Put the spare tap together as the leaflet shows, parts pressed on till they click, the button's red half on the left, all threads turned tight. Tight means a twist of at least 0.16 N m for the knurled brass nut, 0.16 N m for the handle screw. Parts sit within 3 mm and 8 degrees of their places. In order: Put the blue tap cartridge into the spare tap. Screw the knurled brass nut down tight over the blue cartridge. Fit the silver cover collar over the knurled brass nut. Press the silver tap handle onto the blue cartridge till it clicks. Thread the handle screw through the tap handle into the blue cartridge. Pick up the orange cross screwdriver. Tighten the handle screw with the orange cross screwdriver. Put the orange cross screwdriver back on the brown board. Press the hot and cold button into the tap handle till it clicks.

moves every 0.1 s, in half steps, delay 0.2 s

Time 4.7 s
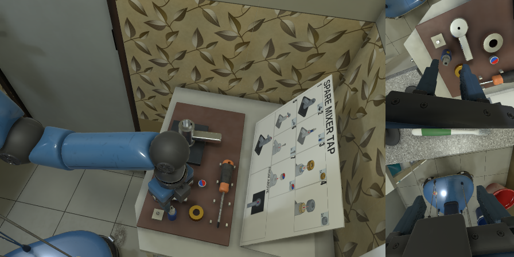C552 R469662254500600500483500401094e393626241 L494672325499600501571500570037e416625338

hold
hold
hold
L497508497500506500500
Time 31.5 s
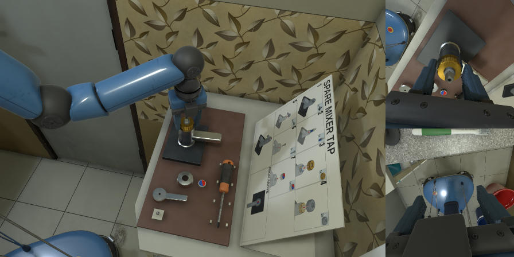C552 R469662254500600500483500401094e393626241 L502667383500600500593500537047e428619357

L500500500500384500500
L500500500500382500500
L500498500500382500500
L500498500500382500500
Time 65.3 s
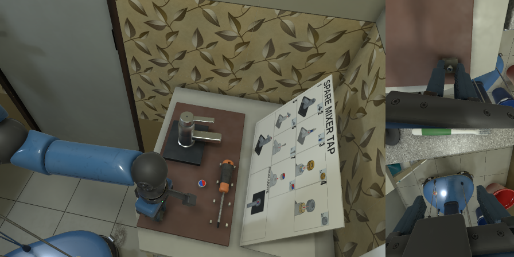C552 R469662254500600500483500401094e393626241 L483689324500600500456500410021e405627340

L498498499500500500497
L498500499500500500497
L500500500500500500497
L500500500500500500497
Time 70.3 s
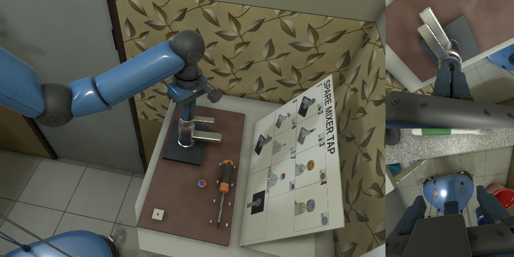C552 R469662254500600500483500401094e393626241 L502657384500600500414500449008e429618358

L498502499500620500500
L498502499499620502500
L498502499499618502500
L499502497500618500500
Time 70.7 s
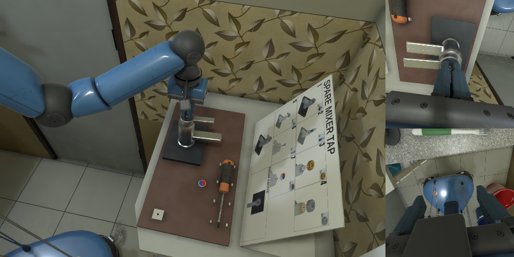C552 R469662254500600500483500401094e393626241 L503657384500600500406500535008e429618357

L498502499500620500500
L498502499499620502500
L498502499501618503500
L498502499502618501500
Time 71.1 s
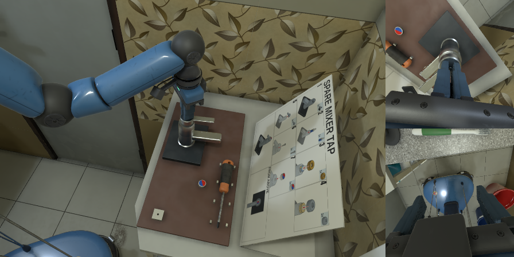C552 R469662254500600500483500401094e393626241 L503657384501600500469500595008e429618357

L498502499500618500500
L498502499499618502500
L498502499499620502500
L498502499500620500500
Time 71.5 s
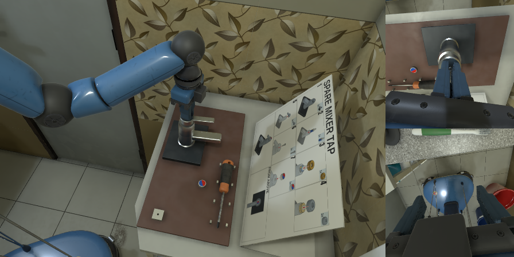C552 R469662254500600500483500401094e393626241 L503657383501600500554500584008e429618357

L498502499500618500500
L498502499502618501500
L498502499502620501500
L500502500499620502500
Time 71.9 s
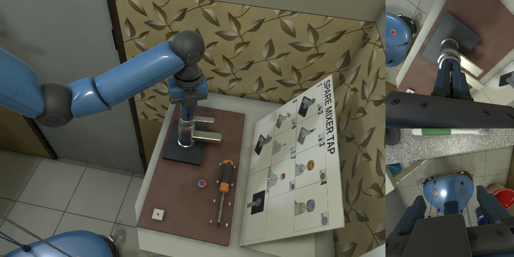C552 R469662254500600500483500401094e393626241 L502657383500600500598500521008e429618357

L500502500499616502500
L497502501500602500500
L497502501500580500500
L500502500500546500500
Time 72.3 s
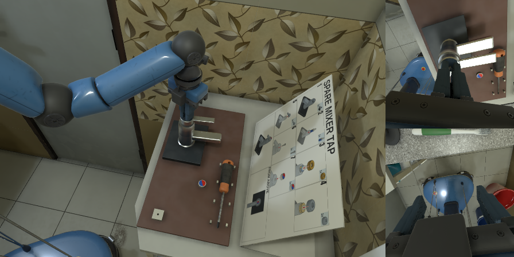C552 R469662254500600500483500401094e393626241 L502657383500600500572500430008e429618357

hold
hold
hold
L500502500500502500507
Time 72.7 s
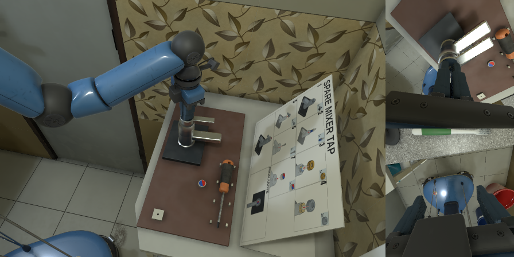C552 R469662254500600500483500401094e393626241 L502657383500600500549500413008e429618357

hold
hold
hold
L500498500500494500500
L498496499500466500500
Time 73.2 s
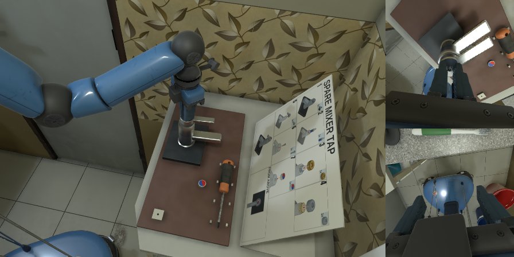C552 R469662254500600500483500401094e393626241 L502657383500600500549500413014e429618357

L498496499500436500500
L498498499500410500500
L500498500500392500500
L500500500500384500500
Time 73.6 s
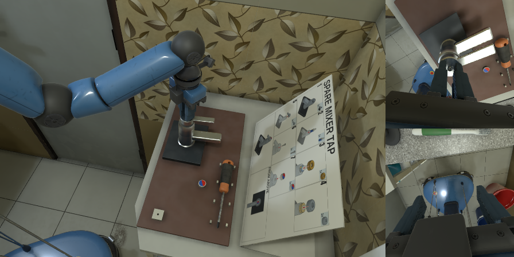C552 R469662254500600500483500401094e393626241 L502657383500600500569500428015e429618357

L500500500500382500500
L500500500500382500500
L500498500500382500500
L500498500500382500500
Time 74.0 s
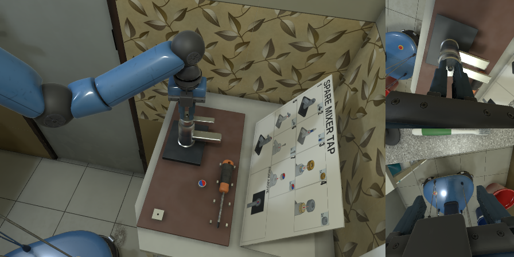C552 R469662254500600500483500401094e393626241 L502657383500600500600500505015e429618357

L500498500500384500500
L500500500500384500500
L500500500500382500500
L500498500500382500500
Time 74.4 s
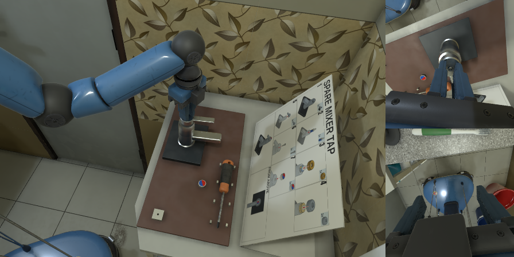C552 R469662254500600500483500401094e393626241 L502657383500600500567500574015e429618357

L498498499500382500500
L498500499500382500500
L499500502500382500500
L499498502500382500500
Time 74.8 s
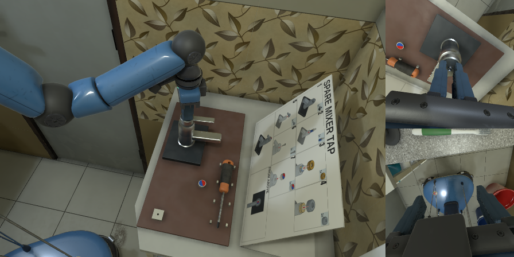C552 R469662254500600500483500401094e393626241 L502657383500600500474500597015e429618357

L500498500501384498500
L500500500501384498500
L500500500500382500500
L500500500500382500500
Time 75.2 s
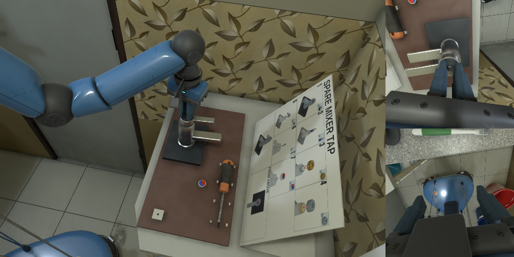C552 R469662254500600500483500401094e393626241 L502657384500600500409500540015e429618357

L500498500500382500500
L498498499500382500500
L500500500500382500500
L500500500501384498500
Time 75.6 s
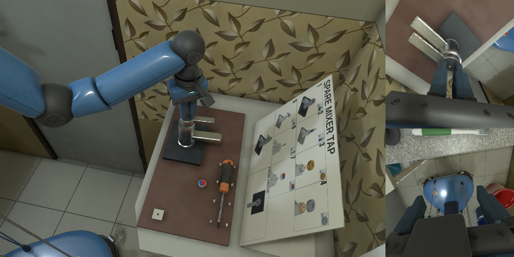C552 R469662254500600500483500401094e393626241 L502657384500600500407500464015e429618358

L500498500501386498500
L498500499500400500500
L498502499500420500497
L500502500500454500500
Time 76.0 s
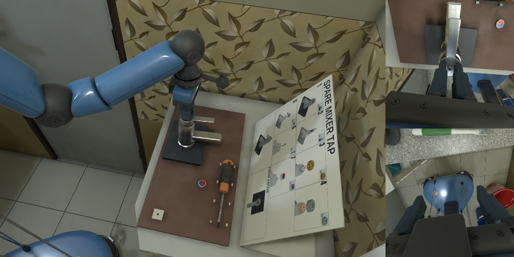C552 R469662254500600500483500401094e393626241 L502657384500600500480500402015e429618357

hold
L500500500500498500497
hold
L500500500500502500497
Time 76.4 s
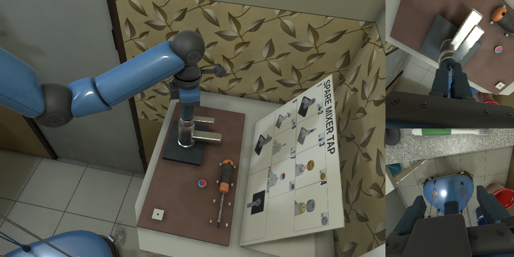C552 R469662254500600500483500401094e393626241 L502657383500600500517500402012e429618357

hold
L500500500500500500500
L500500500500504500500
L500500500500532500500
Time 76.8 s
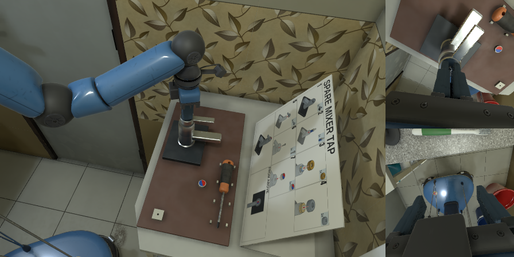C552 R469662254500600500483500401094e393626241 L502657383500600500517500401008e429618357

L500500500500564500500
L500500500500592500500
L500500500500608500500
L500500500500616500500
